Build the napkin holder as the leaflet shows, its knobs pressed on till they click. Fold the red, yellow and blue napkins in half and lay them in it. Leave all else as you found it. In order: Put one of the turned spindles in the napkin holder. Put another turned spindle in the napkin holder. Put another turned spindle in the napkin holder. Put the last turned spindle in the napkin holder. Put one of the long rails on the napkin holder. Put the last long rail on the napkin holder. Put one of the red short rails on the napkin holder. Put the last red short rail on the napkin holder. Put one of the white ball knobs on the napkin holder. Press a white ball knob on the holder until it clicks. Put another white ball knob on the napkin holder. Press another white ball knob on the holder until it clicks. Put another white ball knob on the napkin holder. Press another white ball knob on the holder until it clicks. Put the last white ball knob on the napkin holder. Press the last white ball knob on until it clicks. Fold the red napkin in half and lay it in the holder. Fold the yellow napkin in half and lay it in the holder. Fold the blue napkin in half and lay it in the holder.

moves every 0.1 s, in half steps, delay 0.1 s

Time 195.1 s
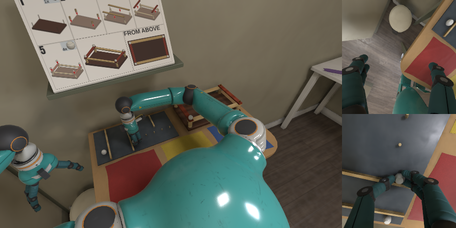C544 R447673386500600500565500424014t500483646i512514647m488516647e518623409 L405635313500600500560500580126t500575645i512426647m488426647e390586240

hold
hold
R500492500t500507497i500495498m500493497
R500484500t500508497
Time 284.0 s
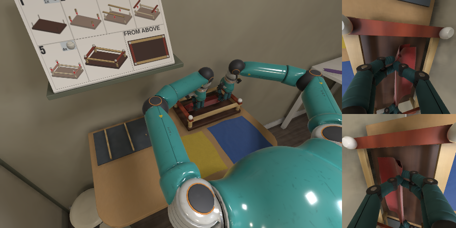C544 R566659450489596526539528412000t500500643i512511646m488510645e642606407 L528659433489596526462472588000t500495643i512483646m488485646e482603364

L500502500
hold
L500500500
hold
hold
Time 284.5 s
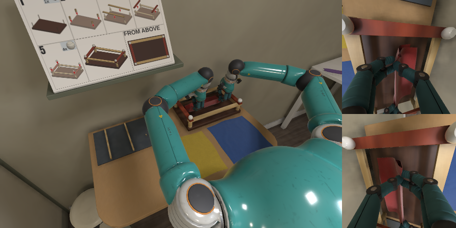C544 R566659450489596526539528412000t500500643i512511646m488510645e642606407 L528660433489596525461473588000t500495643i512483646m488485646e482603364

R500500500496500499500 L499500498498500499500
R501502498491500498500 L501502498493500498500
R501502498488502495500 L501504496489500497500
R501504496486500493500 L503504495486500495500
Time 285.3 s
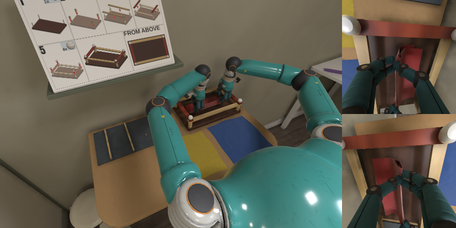C544 R567659448494599513540514409000t500500643i512511646m488510645e637607408 L529661431494599513460486591000t500495643i512483646m488485646e485604365

hold
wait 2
Rt500504497i500495498m500495498 Lt500498498i500506498m500507497
Rt500493500i500501500m500501500 Lt500510501i500503500m500503499
Rt500484502i500505501m500506501 Lt500520502i500500501m500499500
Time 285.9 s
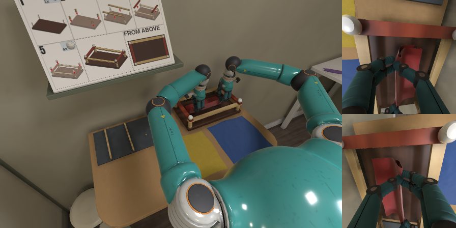C544 R567659448494599513539514409000t500499643i512511645m488510645e637607408 L529661431494599513460486591000t500497643i512484646m488486646e485604365

Rt500482502i500507501m500508501 Lt500522503m500497501
Rm500507501 Li500498501m500496501
Rt500494501m500503501 Lt500507501
Ri500501500
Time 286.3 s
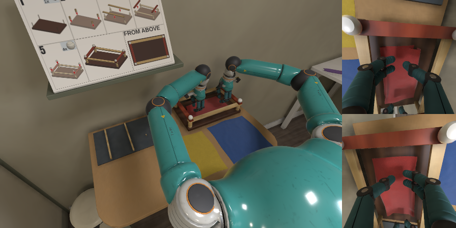C544 R567659448494599513539514409017t500482645i512517646m488517646e637607408 L529661431494599513460486591017t500518646i512484647m488484647e485604365

hold
hold
R499502502499500498500t500503500i500498500m500497500 L499502504498500499500t500497500i500503500m500503500
R496506507498500499500t500506500i500495500m500494500 L500504508t500494500i500505500m500505500
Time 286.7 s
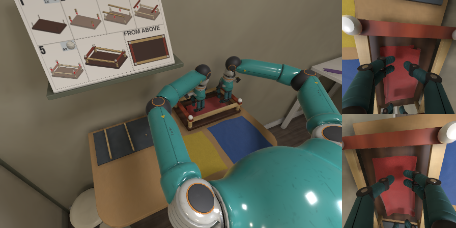C544 R567659448495599512540514409018t500482646i512517646m488517647e637607408 L529661431494599512460486591017t500518646i512484647m488483647e486604365

R492508510495500497500 L501508512495500497500i500505500m500505500
R489510513493500498500t500505500i500495500m500495500 L500510516493500498500t500495500i500505500m500505500
R486512516493500498500t500502499i500499500m500498499 L499512521491500496500t500496499i500503499m500503499
R486514518491500496500t500505498i500497499m500496498 L500512523491500496500t500498500i500502500m500503500
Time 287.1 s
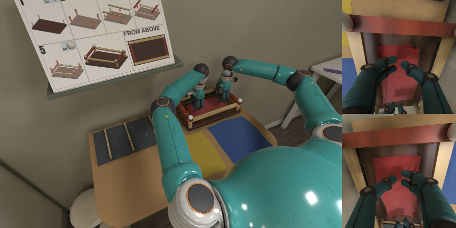C544 R565662451496600508540509409006t500488646i512512647m488511647e631608410 L529663435497600507460492591005t500512646i512489647m488489647e491606367

R486512518491498496500t500501500i500498500m500499500 L500514523493500496500t500495498i500504499m500504499
R486512516493498496500t500504499i500497499m500497499 L501514520493500498500t500501500i500499500m500499500
R489512511493500496500t500507497i500494498m500494498 L500514515493500498500t500501500i500500501m500500501
R492512508t500499500i500499500m500500501 L501512510495500497500t500502501i500499501m500499501
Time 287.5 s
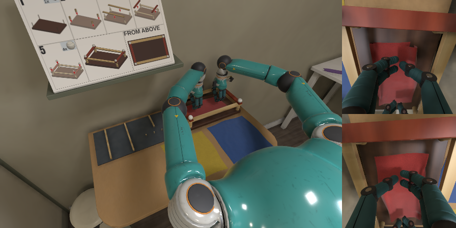C544 R562664454500600501541501409000t500492644i512509646m488507645e623610411 L529666439500600501460499591003t500510645i512490646m488490646e501608369

R495512505498500499500t500497501m500502501 L500510506
R497512505 L501510504
R499512502 L499512502
R500514500 L501514502
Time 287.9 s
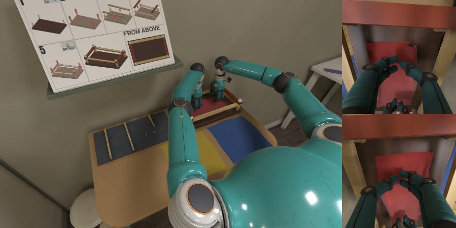C544 R561667455500600500541500409002t500490645i512509646m488509646e621611411 L529668440501600500460500591004t500511646i512490647m488490647e504609369

R500514500 L500514500
R500512500 L500512500
R500512500 L498510501
R500510500 L500510500
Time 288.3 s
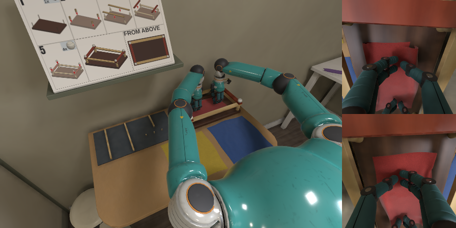C544 R561669455500600500541500409002t500490645i512509646m488509646e621612411 L529670440500600500460500591004t500511646i512490647m488490647e504611369

hold
R500502500
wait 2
Rt500499501 L500502500
L500504500
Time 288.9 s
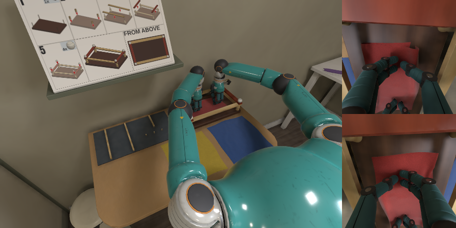C544 R561670455500600500541500409002t500490645i512509646m488509646e621612411 L529672440500600500460500591004t500511646i512490647m488490647e504611369

R500504500
R501504498 L501502498
R503504495 L503502495
R502504493 L502502493i500499500
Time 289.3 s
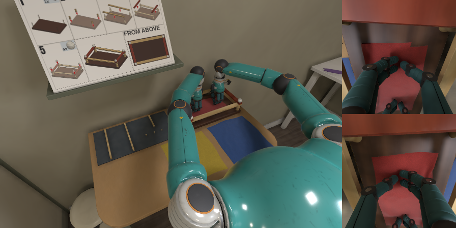C544 R561670455500600500541500409003t500489646i512509646m488509646e621612411 L529672439500600500460500591003t500511646i512491647m488490647e504611369

R504504491 L502502493
R504504491 L502502493i500499500m500500499
R504504493 L504502493i500499500
R504504493 L504502493t500499500
